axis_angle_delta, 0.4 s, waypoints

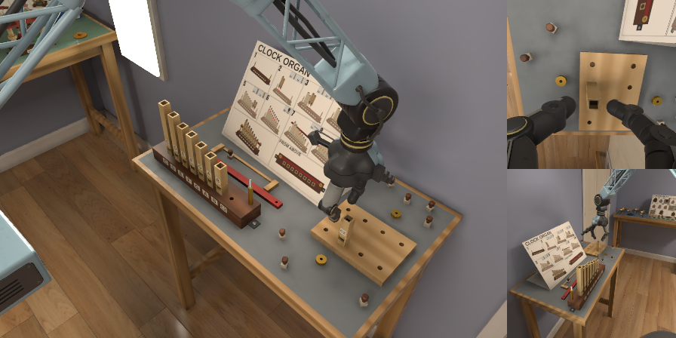R 689 -354 143, 5 1 -100, 100 -6 5, 40, tips 0 -33 176, 30 124 157, 0 30 178, -30 122 159. Camera 124 -609 796, 54 49 -68, 67 -74 0

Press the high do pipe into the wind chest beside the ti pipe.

position: 0.4 -1.3 -0.8; rotation: -0.69 -0.72 0.04 0.6; gripper: 4.0; thumb: 0.0 0.0 0.0; index: 0.0 0.0 0.0; middle: 0.0 -0.1 0.0; ring: 0.0 0.4 -0.4
